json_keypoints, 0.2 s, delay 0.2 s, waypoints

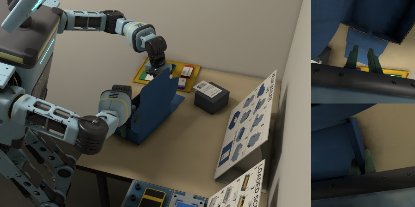R 408 -12 30, 1 0 -100, -51 -86 0, 9. L 543 212 108, 11 -5 -99, -90 43 -12, 23. Base. Camera 627 -1142 1131, -6 77 -64, 100 8 0
{"right": {"points": [406.9, -12.4, 149.8, 415.1, 0.1, 29.9, 400.3, -24.9, 29.8]}, "left": {"points": [530.0, 218.1, 227.4, 524.0, 220.8, 105.7, 562.9, 202.3, 111.0]}, "base": [0.0, 0.0, 0.000]}

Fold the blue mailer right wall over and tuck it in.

{"right": {"points": [400.1, -34.2, 147.8, 408.0, -21.4, 28.0, 394.4, -44.5, 27.7]}, "left": {"points": [551.6, 243.1, 218.0, 551.2, 242.6, 97.6, 571.1, 243.4, 99.1]}, "base": [0.0, -0.1, 0.000]}
